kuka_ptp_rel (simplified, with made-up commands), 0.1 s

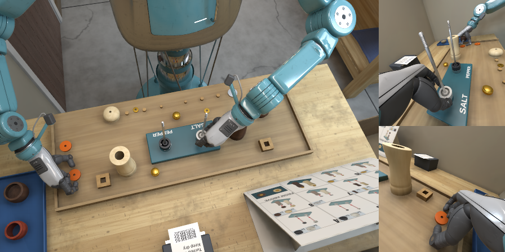R joints 14 61 -24 84 93 -38 -9, 467 -393 9, -3 40 -91, 100 9 1, 27, tips 16 18 107, 16 76 108, 6 44 74. L joints 62 28 -79 90 75 -43 16, 450 -14 59, -31 -29 -91, -69 73 0, 17, tips 15 -25 124, 15 -69 125, 7 -44 63. Torso joints 340. Base. Camera 735 -155 819, -39 13 -91, 24 97 4

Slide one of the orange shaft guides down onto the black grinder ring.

R: PTP_REL {A1 -0.08, A2 0.14, A3 -0.14, A4 0.27, A5 -0.58, A6 0.37, A7 1.04}
R: GRIP(20.1)
R: SET_thumb({thumb_x 1.0, thumb_y 3.0, thumb_z 0.0})
R: SET_index({index_x 1.0, index_y -2.0, index_z 0.0})
L: GRIP(2.1)
L: SET_thumb({thumb_x 0.0, thumb_y 3.0, thumb_z 1.0})
L: SET_index({index_x 0.0, index_y -3.0, index_z 1.0})
